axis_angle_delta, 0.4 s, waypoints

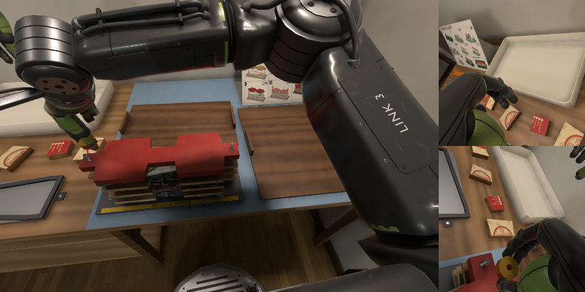R 413 214 199, 0 0 -100, 74 67 0, 23, tips 15 27 124, 24 66 125, 6 65 125, -11 43 56, -22 42 51. L 562 332 310, 1 -1 -100, -69 -72 0, 59, tips 15 -10 124, 24 -83 126, 7 -84 126, -10 -40 66, -22 -39 60. Base. Head -10 49. Camera 99 -11 493, 64 -12 -76, -18 -98 0

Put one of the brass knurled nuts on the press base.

right position: -0.8 2.2 -0.5; rotation: 0.19 0.03 0.98 2.3; gripper: 0.8; thumb: 0.2 1.6 -0.4; index: -0.1 -1.0 -0.3; middle: 0.0 -0.6 -0.2; ring: 0.0 0.0 0.0; little: 0.1 0.0 0.0
left position: 0.0 0.0 0.0; gripper: 5.9; thumb: 0.0 0.0 0.0; index: 0.0 0.0 0.0; middle: 0.0 0.0 0.0; little: 0.0 0.0 0.0
base: 0.0 0.0 0.0
